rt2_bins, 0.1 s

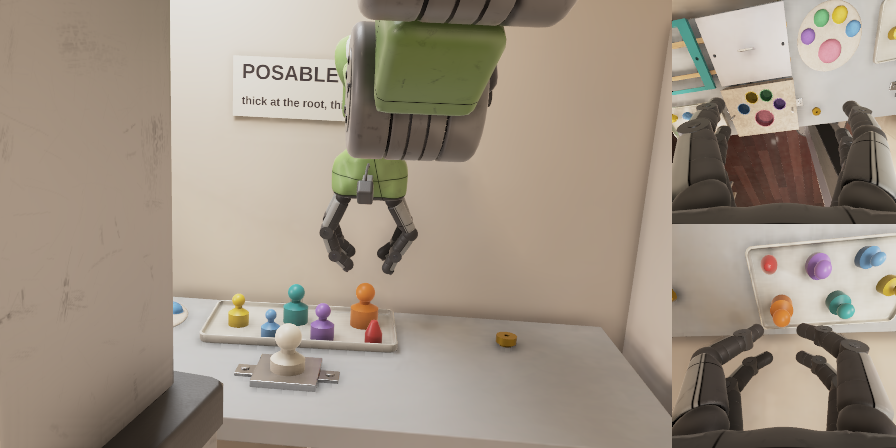R 575 -54 874, 21 4 -98, -17 98 0, 36, tips 18 -30 146, 18 22 145, -18 22 145, -18 -22 145. L 387 344 987, 0 0 -100, 0 -100 0, 126, tips 18 74 147, 18 -74 147, -18 -74 147, -18 74 147. Base. Camera -271 -229 1115, 94 24 -23, 26 -97 4

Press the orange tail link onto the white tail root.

0 129 128 128 128 128 128 175 128 123 130 128 135 130 128 135 130 128 121 130 128 128 128 128 128 128 0 128 128 128 128 128 128 128 128 128 128 128 128 128 128 128
